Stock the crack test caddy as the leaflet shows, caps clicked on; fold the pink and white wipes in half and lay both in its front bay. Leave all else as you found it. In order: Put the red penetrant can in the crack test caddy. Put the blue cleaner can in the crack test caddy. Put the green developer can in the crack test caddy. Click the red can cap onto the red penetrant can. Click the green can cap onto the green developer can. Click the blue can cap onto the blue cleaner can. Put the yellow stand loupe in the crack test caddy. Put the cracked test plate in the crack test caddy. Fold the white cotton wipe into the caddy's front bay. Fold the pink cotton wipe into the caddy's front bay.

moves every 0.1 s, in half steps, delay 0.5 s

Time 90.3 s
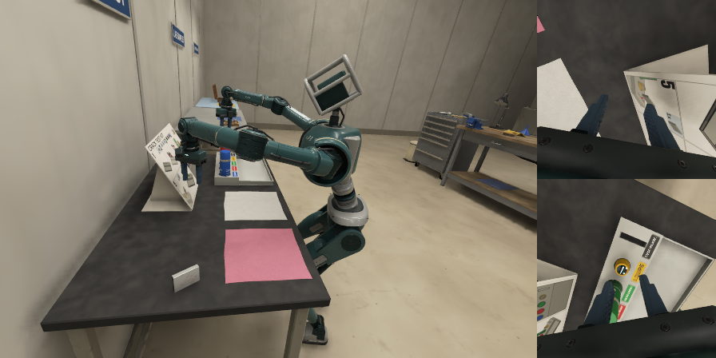C523 R445584607500600500571500571038e519541612 L433603471500600500407500536054e492548424

B501504533
B501505539
B501506546
B501507552
B501508557
B501509562
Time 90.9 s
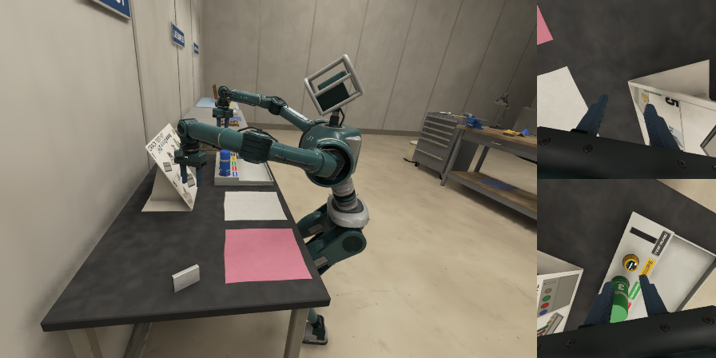C523 R439584597500600500566500575038e511541606 L435603461500600500405500530054e498548416

B501509568
B501509573
B501510575
B501510578
B501511581
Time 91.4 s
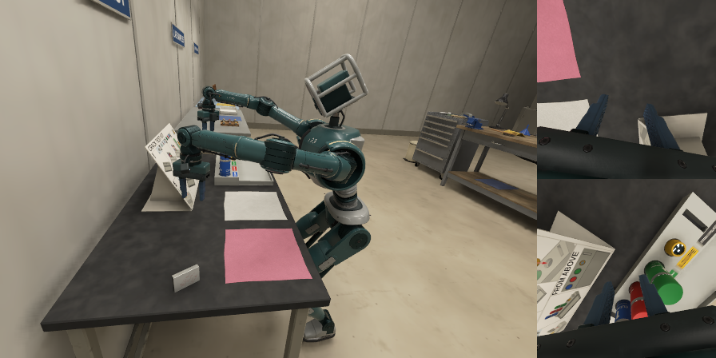C523 R424584565500600500551500586038e492541586 L447603431500600501401500512054e518548398

B501511583
B501511583
B501511583
B501511584
B501511583
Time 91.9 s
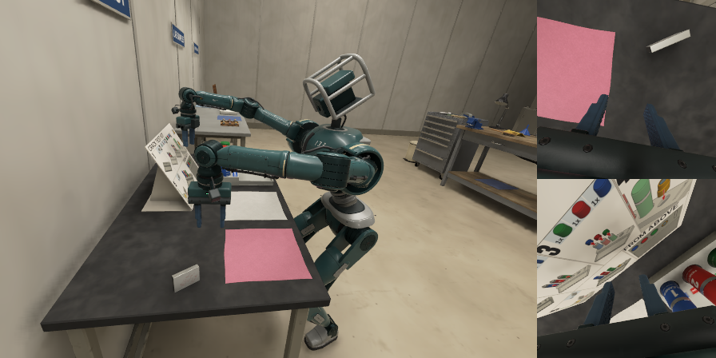C523 R415584513500600500525500597038e474541552 L474603391500600501401500483054e553548380

B501511581
B501510578
B501510576
B501509572
B501509568
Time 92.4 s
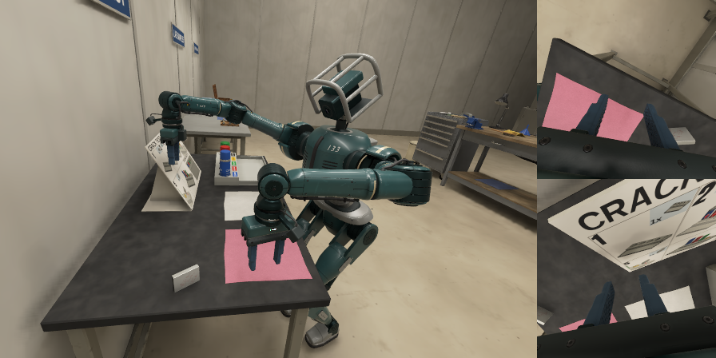C523 R422584456500600500493500600038e466541511 L516603358500600501412500453054e594548372

B501508563
B501508558
B501507552
B501506546
B500505539
